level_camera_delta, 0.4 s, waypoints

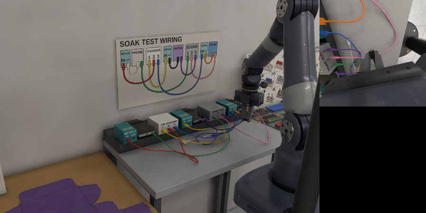R 375 497 1183, 0 100 0, 75 0 -66, 15. Base. Camera 591, 0 35 94, 100 -1 0

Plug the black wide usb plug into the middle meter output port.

R463494508500434500485 B500500500
